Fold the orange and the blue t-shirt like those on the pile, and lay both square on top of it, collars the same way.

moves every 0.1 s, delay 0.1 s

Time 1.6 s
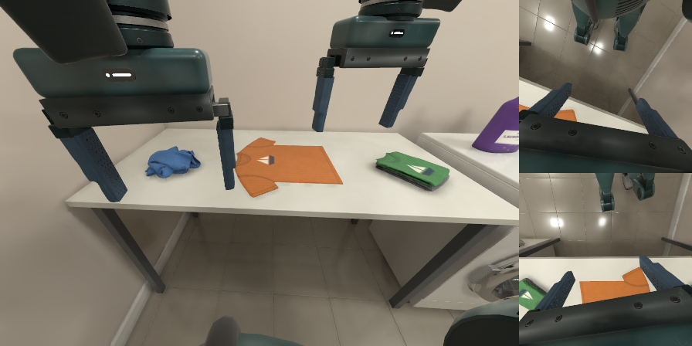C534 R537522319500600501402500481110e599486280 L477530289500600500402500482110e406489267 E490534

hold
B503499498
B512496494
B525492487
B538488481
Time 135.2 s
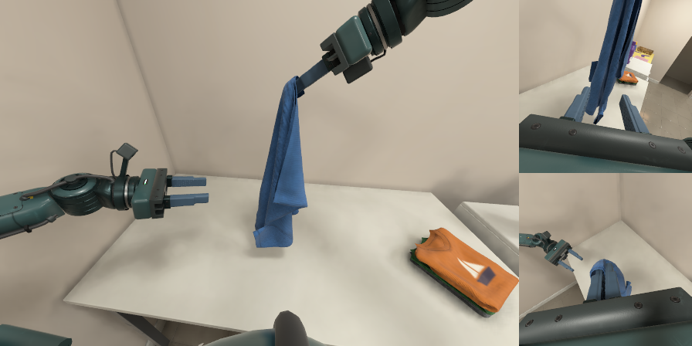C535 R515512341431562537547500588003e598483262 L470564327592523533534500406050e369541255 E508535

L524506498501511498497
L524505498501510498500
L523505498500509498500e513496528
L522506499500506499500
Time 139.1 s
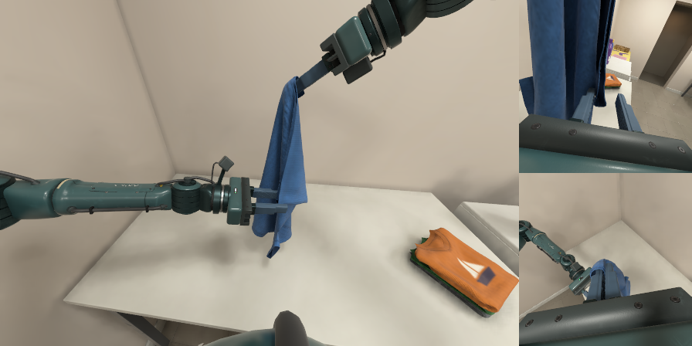C535 R514513341431562537547500588003e598483262 L515572326598517511512500401036e391545296 E508535

hold
hold
hold
hold
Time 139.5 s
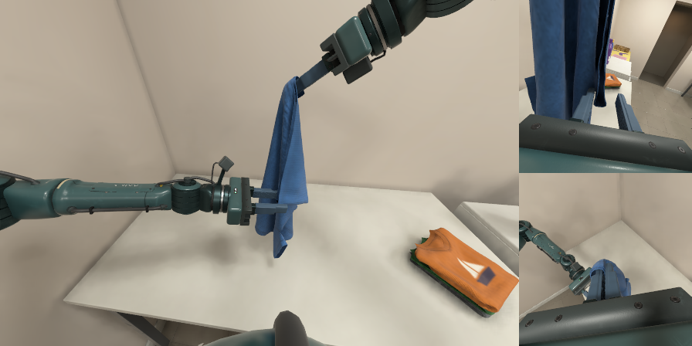C535 R514513341431562537547500588003e598483262 L515572326598517511512500401036e391545296 E508535

hold
hold
hold
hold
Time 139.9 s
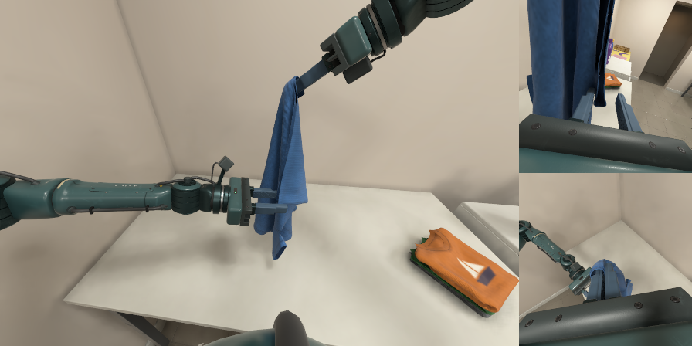C535 R514513341431562537547500588003e598483262 L515572326598517511512500401036e391545296 E508535

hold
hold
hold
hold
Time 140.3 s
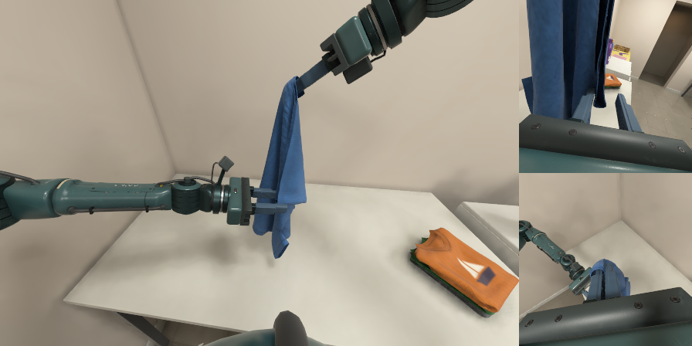C535 R514513341431562537547500588003e598483262 L515572326598517511512500401036e391545296 E508535

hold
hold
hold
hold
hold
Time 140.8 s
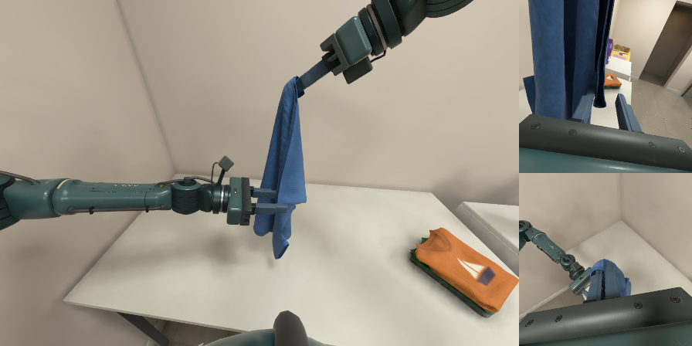C535 R514513341431562537547500588003e598483262 L515572326598517511512500401036e391545296 E508535

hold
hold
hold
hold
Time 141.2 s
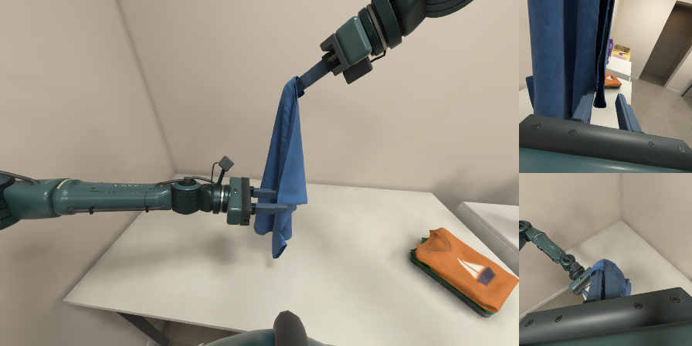C535 R514513341431562537547500588003e598483262 L515572326598517511512500401036e391545296 E508535

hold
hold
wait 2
L501500500500500500491
L503501500500500500482
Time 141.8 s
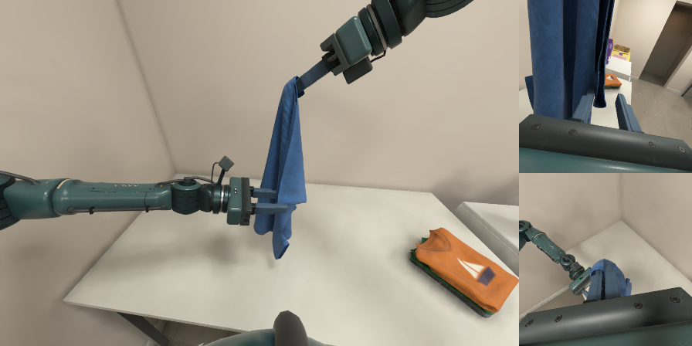C535 R514513341431562537547500588003e598483262 L515572326598517511512500401036e391545296 E508535

hold
L501500500
hold
L500500500500500500491
